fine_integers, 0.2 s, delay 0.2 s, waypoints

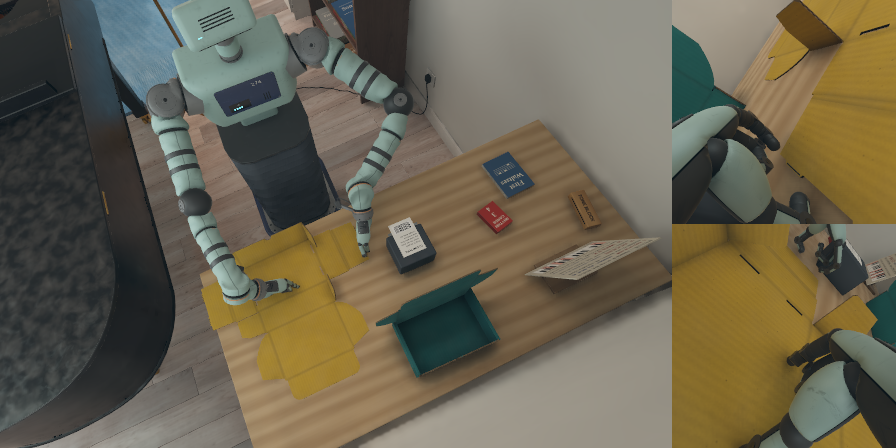R 632 -136 11, 1 -1 -100, 12 99 -1, 59, tips 13 -9 103, 13 88 104, 5 37 62. L 599 162 12, 17 0 -99, -94 30 -16, 30, tips 13 -10 91, 13 -68 91, 5 -37 62. Base. Camera 1027 40 1250, -40 5 -92, 36 93 -11
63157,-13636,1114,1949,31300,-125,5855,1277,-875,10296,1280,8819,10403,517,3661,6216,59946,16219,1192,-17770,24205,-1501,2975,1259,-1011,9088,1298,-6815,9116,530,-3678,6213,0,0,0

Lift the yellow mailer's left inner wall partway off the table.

63014,-13587,335,1959,31422,21,4314,1394,-285,10465,1352,9054,10287,510,3623,6136,60167,15999,-79,-17775,24208,-1491,2977,1265,-1005,9091,1303,-6868,9170,532,-3680,6264,-25,-3,8
